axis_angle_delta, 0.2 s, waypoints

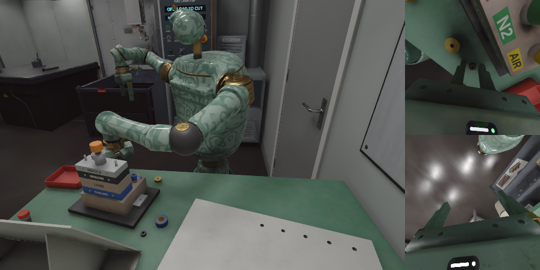R 294 -362 186, 0 0 -100, 0 100 0, 110. L 503 63 12, 0 0 -100, 98 -17 0, 29. Base. Camera 659 780 497, -54 -72 -44, -79 61 -2

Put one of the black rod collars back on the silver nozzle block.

right position: 0.0 0.0 0.0
left position: 0.2 0.1 2.1; rotation: 0.17 -0.68 0.71 0.2; gripper: 0.0
base: 0.0 0.0 -0.1
